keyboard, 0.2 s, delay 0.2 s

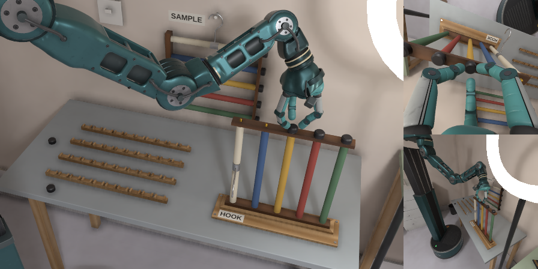R 238 678 865, -1 100 0, -88 -1 48, 25, tips 0 -21 153, 18 10 152, -18 10 152. Base. Camera 1759, 1 64 76, 100 -2 0

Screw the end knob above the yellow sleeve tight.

> f1 q7 l1
